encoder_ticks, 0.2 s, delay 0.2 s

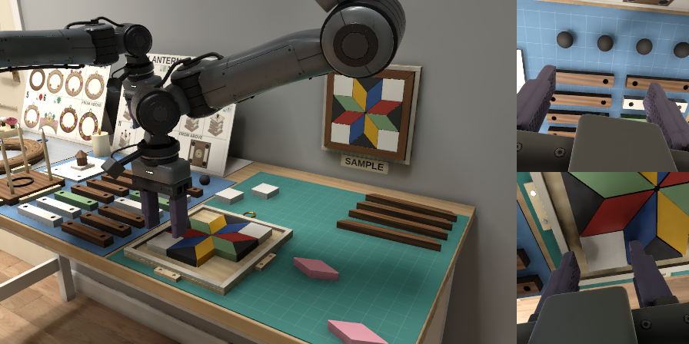R joints 20 32 -100 111 -48 -70 145, 65 -88 853, 0 0 -100, -1 -100 0, 54. L joints -22 7 -12 118 -4 -86 11, 326 186 940, 16 -2 -99, -11 -99 0, 94. Torso joints 788. Base. Camera -453 -603 1219, 80 49 -35, 52 -85 -1
2276,2411,916,3305,1502,1254,3702,54,1797,2123,1914,3388,2000,1073,2177,94,788,0,0,2048

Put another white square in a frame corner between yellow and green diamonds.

2222,2371,1173,3285,1198,1274,3801,64,1797,2124,1914,3388,2000,1073,2178,94,788,0,0,2048
